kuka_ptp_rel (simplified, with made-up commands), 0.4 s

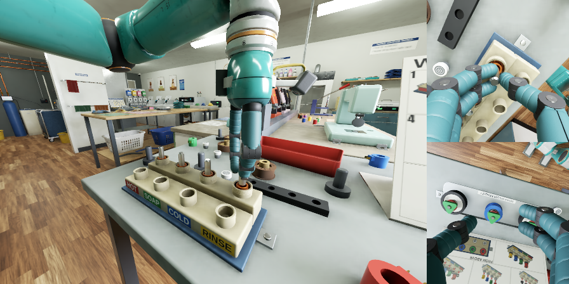R joints 103 89 -66 116 115 -101 -68, 361 -292 242, 1 0 -100, -52 86 0, 49, tips 0 -34 146, 12 33 147, -12 33 147. L joints 77 67 -56 129 -85 95 -57, 340 180 91, 0 -1 -100, -72 -69 1, 1, tips 0 9 146, 12 -9 147, -12 -8 147. Torso joints 483. Base. Camera 172 68 186, 66 70 -28, 73 -68 0

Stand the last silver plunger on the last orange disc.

R: GRIP(50.0)
L: PTP_REL {A1 -0.86, A2 -0.17, A3 -0.52, A4 0.17, A5 -1.18, A6 -0.56, A7 -0.05}
L: GRIP(0.1)
